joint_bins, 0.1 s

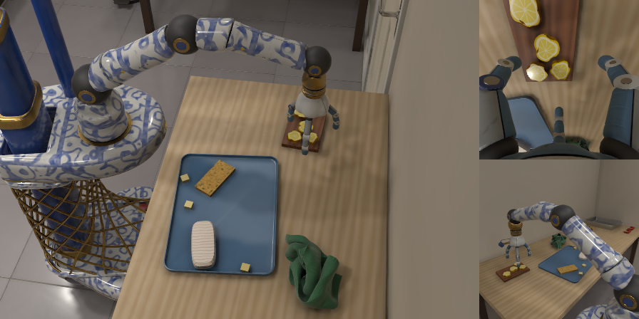R joints 9 50 -3 55 3 75 35, 653 -106 60, 0 1 -100, 68 -73 0, 129, tips 0 -71 147, 64 37 147, -63 36 147. Torso joints 468. Base. Camera 466 -1212 1274, -1 64 -77, 100 -3 -3

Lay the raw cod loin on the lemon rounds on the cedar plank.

130 115 128 150 128 110 123 204 128 130 127 125 126 127 131 126 127 128 128 128 128
